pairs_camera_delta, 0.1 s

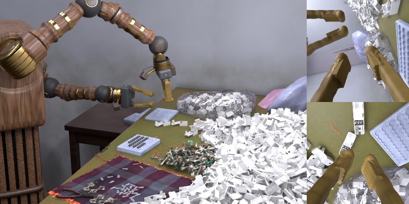R 57 -18 1976, 18 92 34, -18 -31 93, 14. L -13 -12 2050, 93 10 -35, 1 95 32, 24. Camera 714, -1 -95 -31

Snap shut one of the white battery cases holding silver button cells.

R: position x=-10 y=+5 z=-5 rotation rx=-0.1 ry=-2.9 rz=-0.9 grip=+14 | L: position x=+0 y=+0 z=+0
